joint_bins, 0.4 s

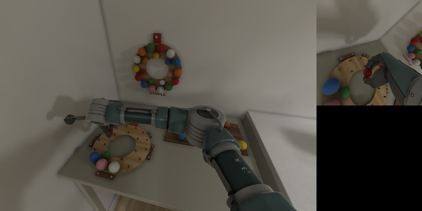R joints 84 5 -87 81 49 -79 72, 602 155 96, 0 0 -100, 99 13 0, 25, tips 15 26 124, 24 65 125, 6 67 125, -10 43 56, -22 42 51. Torso joints 670. Base. Head -7 36. Camera 142 -12 558, 81 -10 -58, -13 -99 0

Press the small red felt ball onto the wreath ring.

125 111 121 111 126 137 128 27 129 128 129 127 127 128 128 127 128 128 128 128 128 128 128 128 128 128 128 128 128
